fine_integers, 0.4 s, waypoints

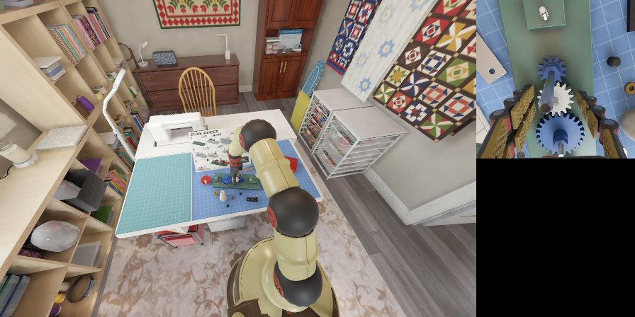R 634 21 48, 0 0 -100, -91 40 0, 62. Camera 54 171 988, 61 -18 -77, -28 -96 0
63361,2079,4824,17147,-26302,74,6208

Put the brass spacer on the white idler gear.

62962,2209,6780,17216,-26283,27,6208
